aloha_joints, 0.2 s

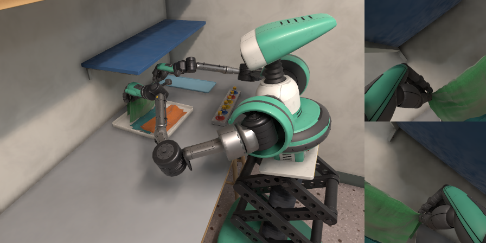R joints 76 43 -55 102 22 -55 54, 709 -140 176, 56 11 -82, 82 6 57, 0, tips 14 40 125, 21 52 126, 4 50 126, -12 48 122, -28 49 109. L joints 82 35 -63 99 16 -59 62, 708 67 176, 57 -12 -81, -81 7 -58, 0, tips 15 -39 125, 23 -51 126, 4 -51 126, -13 -47 121, -28 -49 109. Torso joints 152. Base. Camera -33 888 760, 41 -72 -56, -88 -47 -5
[1.423, 0.606, -1.096, 1.735, 0.271, -1.033, 1.077, 0.00, 0.015, -0.039, 0.125, 0.023, -0.051, 0.126, 0.004, -0.051, 0.126, -0.013, -0.047, 0.121, -0.028, -0.049, 0.109, 1.326, 0.756, -0.954, 1.779, 0.378, -0.961, 0.946, 0.00, 0.014, 0.040, 0.125, 0.021, 0.052, 0.126, 0.004, 0.050, 0.126, -0.012, 0.048, 0.122, -0.028, 0.049, 0.109, 0.152, 0.000, 0.000, 0.000]

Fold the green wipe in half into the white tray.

[1.432, 0.551, -1.096, 1.607, 0.241, -0.949, 1.055, 0.00, 0.017, -0.061, 0.117, 0.020, -0.039, 0.121, 0.004, -0.045, 0.123, -0.013, -0.048, 0.121, -0.027, -0.049, 0.109, 1.339, 0.694, -0.958, 1.650, 0.351, -0.879, 0.918, 0.00, 0.017, 0.061, 0.117, 0.020, 0.040, 0.121, 0.005, 0.043, 0.123, -0.012, 0.047, 0.122, -0.028, 0.049, 0.109, 0.152, 0.000, 0.000, 0.000]
